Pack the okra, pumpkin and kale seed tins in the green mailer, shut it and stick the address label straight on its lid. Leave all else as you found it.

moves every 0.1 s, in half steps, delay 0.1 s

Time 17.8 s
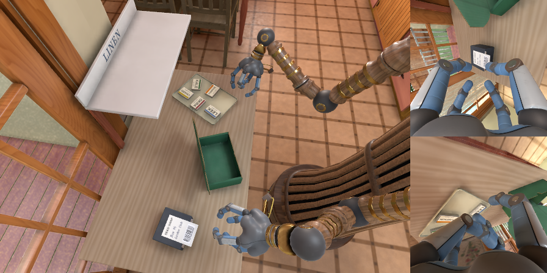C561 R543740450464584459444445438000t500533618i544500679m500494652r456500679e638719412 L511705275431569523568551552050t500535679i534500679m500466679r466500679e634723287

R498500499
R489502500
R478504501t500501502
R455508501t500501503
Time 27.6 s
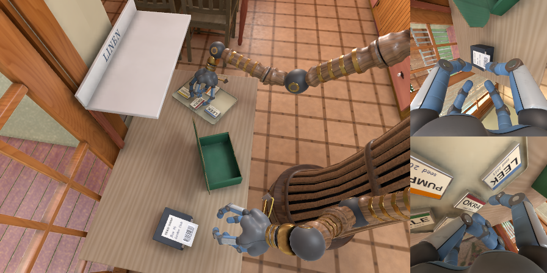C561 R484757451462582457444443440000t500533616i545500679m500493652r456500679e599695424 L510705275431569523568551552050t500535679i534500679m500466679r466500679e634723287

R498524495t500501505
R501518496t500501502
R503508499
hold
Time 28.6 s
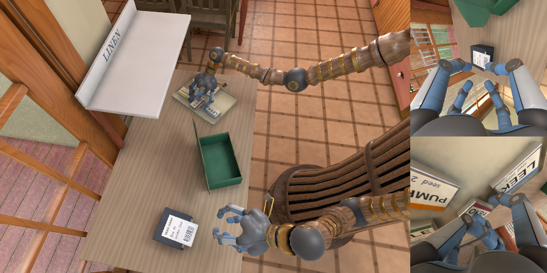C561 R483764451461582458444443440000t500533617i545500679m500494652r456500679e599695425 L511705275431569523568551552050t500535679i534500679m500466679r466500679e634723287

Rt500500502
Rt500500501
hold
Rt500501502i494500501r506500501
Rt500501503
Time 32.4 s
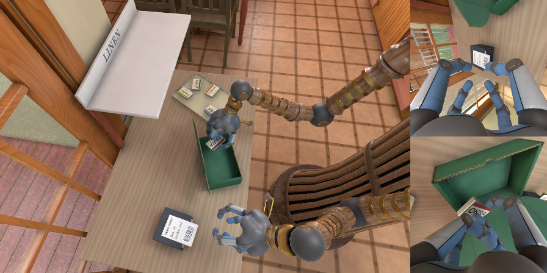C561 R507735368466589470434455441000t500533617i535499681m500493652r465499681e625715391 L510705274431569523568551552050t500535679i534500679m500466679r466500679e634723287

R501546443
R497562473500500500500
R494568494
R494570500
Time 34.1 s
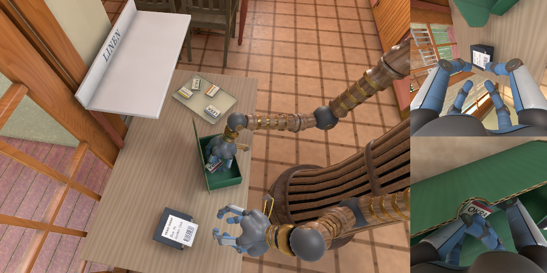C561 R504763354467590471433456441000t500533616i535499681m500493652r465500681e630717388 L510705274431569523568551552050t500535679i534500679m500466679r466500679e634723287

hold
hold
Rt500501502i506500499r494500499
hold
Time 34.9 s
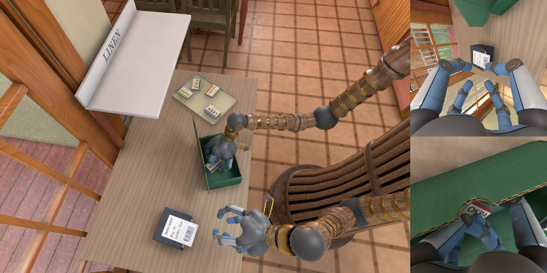C561 R505763355467590471433456441000t500533616i543499680m499493652r457500680e630717389 L510705274431569523568551552050t500535679i534500679m500466679r466500679e634723287

hold
Rt500500502i500501499r500500499
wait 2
Rr499500500
Rt500501503m501493494
R502496501t500501504
R504488501t500502505
R506474502m500493494
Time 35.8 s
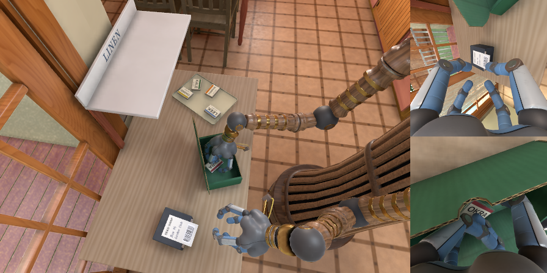C561 R505763355467590471433456441000t500533616i545500679m500493652r455500679e630717389 L510705274431569523568551552050t500535679i534500679m500466679r466500679e634723287

R507454505
R509434505m500493494
R511420506t500500502
R511414510
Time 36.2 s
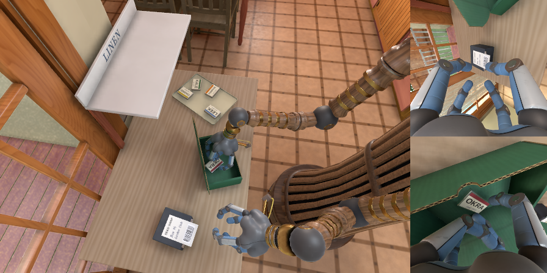C561 R506754356467590471433456441000t500534617i545500679m500494652r455500679e630717389 L510705274431569523568551552050t500535679i534500679m500466679r466500679e634723287

R509418527
R506430549500498500500e477490500
R503456575500496500500t500501503
R498480595498494499500t500501504
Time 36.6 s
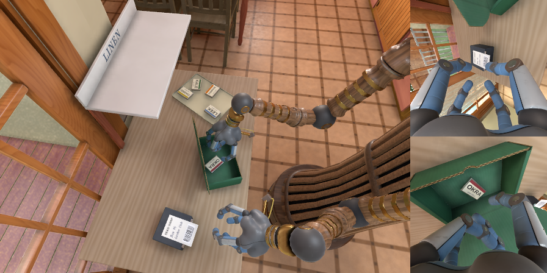C561 R507737361466590471433456441000t500533617i545500679m500493652r455500679e626716389 L510705274431569523568551552050t500535679i534500679m500466679r466500679e634723287

R496494607497494501500t500501505
R497498607497494501500
R498502606500496500500
R498504606500496500500t500500502
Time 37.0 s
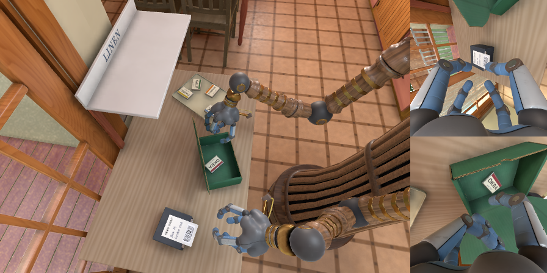C561 R506734383467589468436454438000t500533617i545500679m500494652r455500679e624715395 L510705274431569523568551552050t500535679i534500679m500466679r466500679e634723287

R499506604499494502500
R501510604499494502500
R501512604499496502500
R503516603499496502500t500501503m500493494
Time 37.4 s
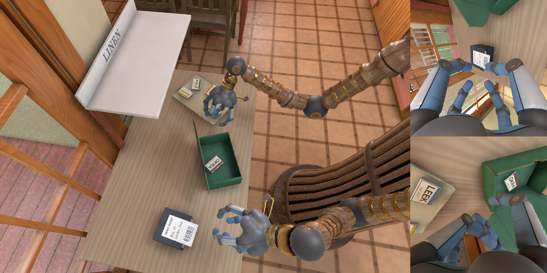C561 R506736406468588466439453436000t500533617i545500679m500493652r455500679e621713402 L510705274431569523568551552050t500535679i534500679m500466679r466500679e634723287

R503520603499494502500t500501504
R504520601499494502500t500501505
R504520601499496502500t500501505
R504520601499496502500e472478537
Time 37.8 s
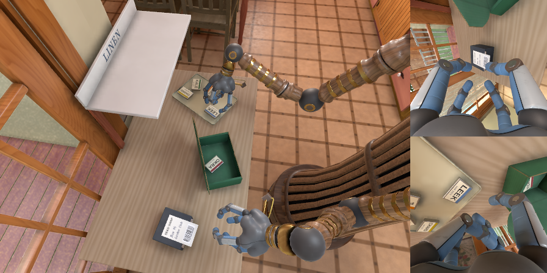C561 R506741429469587463443451434000t500533617i545500679m499493652r455500679e617711410 L511705275431569523568551552050t500535679i534500679m500466679r466500679e634723287

R506522602500496500500t500501502
R505520599500496500500
R504520601501496503500
R505520599501496503500
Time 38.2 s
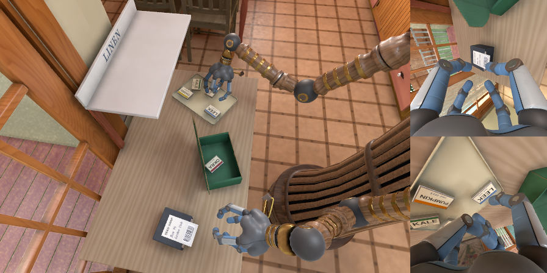C561 R507746452470587460446450433000t500533617i545500679m499494652r455500679e612706420 L510705275431569523568551552050t500535679i534500679m500466679r466500679e634723287

R506518589499496502500t500501503
R505514574t500501504
R503508550502498501500t500501505
R502502529
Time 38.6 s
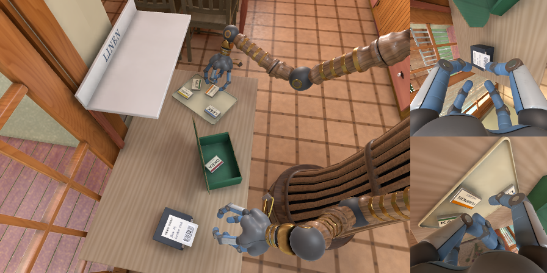C561 R508750471470586458449448432000t500533616i545500679m499494652r455500679e607699432 L511705275431569523568551552050t500535679i534500679m500466679r466500679e634723287

R502500511
Rt500500502
hold
hold
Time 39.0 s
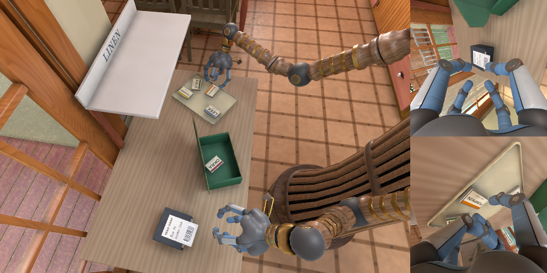C561 R508751476470586459449449431000t500533617i545500679m499494652r455500679e606697435 L511705275431569523568551552050t500535679i534500679m500466679r466500679e634723287

hold
Rt500501503
R501496496t500501504
R502496494t500502505
hold
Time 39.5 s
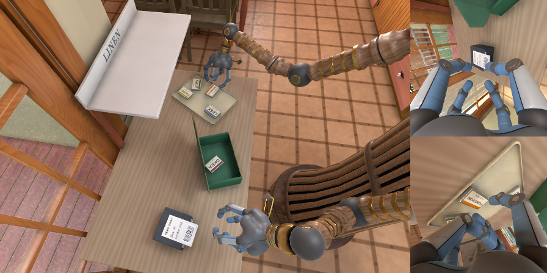C561 R508751475470586459449449431000t500533616i545500679m499493651r455500679e606697434 L511705275431569523568551552050t500535679i534500679m500466679r466500679e634723287

hold
hold
R499506496t500500502m501493494
R498516493
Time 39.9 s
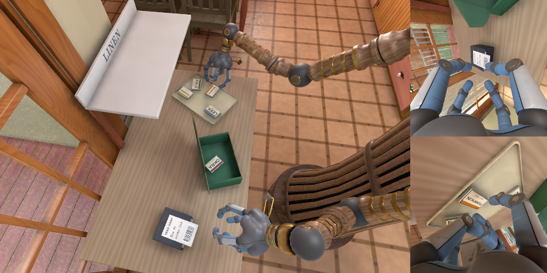C561 R508751475470586459449449431000t500534617i545500679m499494652r455500679e606697434 L511705275431569523568551552050t500535679i534500679m500466679r466500679e634723287

R496530488
R493538485m500493494
R495536485t500501503
R496530488t500501504m500493494
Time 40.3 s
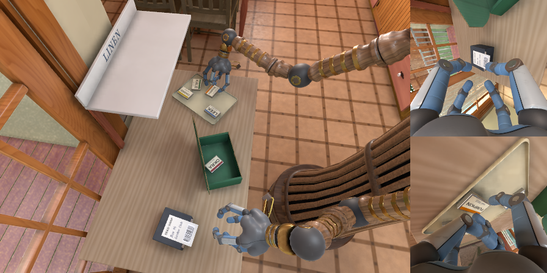C561 R506759473470586459449449431000t500533617i545500679m500494652r455500679e606697434 L511705275431569523568551552050t500535679i534500679m500466679r466500679e634723287

R498524493t500501505
R501516496
hold
R503500499t500500502
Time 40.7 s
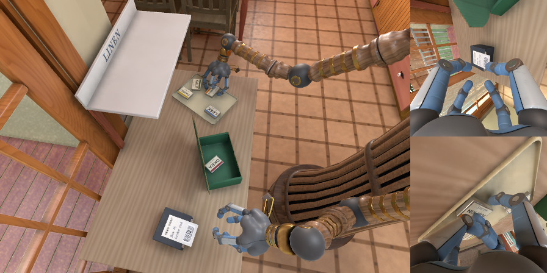C561 R505764472470586459449449431000t500533617i545500679m499494652r455500679e606697433 L511705275431569523568551552050t500535679i534500679m500466679r466500679e634723287

hold
hold
Ri494500501
Rt500501503r506500501
Rt500501504
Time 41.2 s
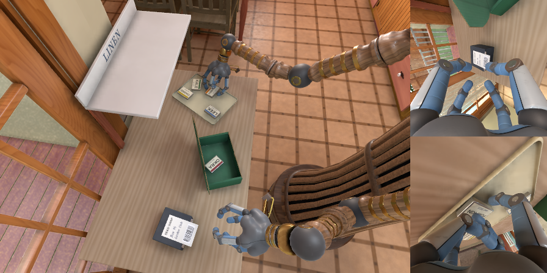C561 R505764472470586459449449431000t500533616i543501679m499493651r455500679e606698433 L511705275431569523568551552050t500535679i534500679m500466679r466500679e634723287

Rt500501505i494498501
Ri494498501
Rt500501505i494497501
Rt500501502i493496500
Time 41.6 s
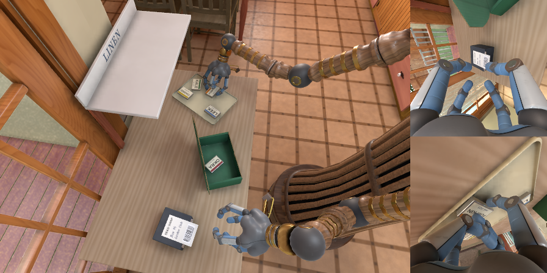C561 R506763472470586459449449431000t500533617i536501681m499494652r461500680e606697433 L511705275431569523568551552050t500535679i534500679m500466679r466500679e634723287

Ri492495498
Ri489495496r501500500
Ri487494494r502500500
Rt500501503
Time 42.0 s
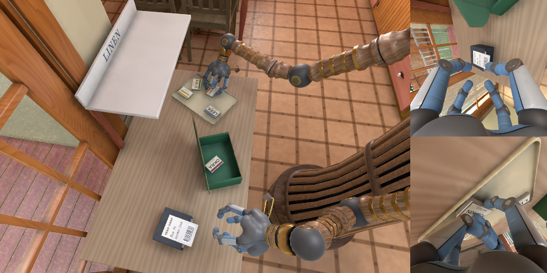C561 R505763472470586459449449431000t500533617i531499680m499494652r460501680e606697433 L511705275431569523568551552050t500535679i534500679m500466679r466500679e634723287

Rt500501504i489498495
R503498499t500501505i491501495
R503490499i492504496
R501476496i494507497
